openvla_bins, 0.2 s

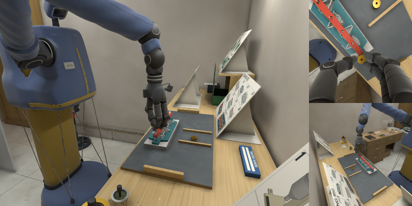R 4 86 729, 1 95 32, 50 27 -82, 15, tips 0 -19 176, 15 19 178, -15 18 178. Base. Camera 428, -2 -95 -31

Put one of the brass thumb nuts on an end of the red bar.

129 130 129 127 129 126 2 128 128 128 128 128 128 128 128 128 128 128 128
